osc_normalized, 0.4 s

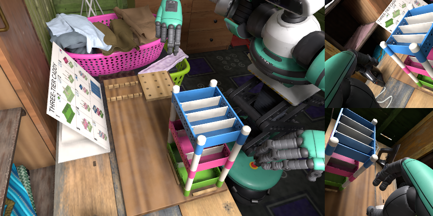R 535 -88 384, 4 6 -100, 51 86 7, 36, tips 15 21 124, 24 72 125, 6 72 125, -10 40 66, -21 39 59. L 519 364 360, 17 -18 -97, -67 70 -25, 96, tips 15 12 123, 21 -106 124, 4 -106 125, -12 -107 122, -28 -104 102. Base. Camera 863 449 752, -34 -61 -72, -89 45 4

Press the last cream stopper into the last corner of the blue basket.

done
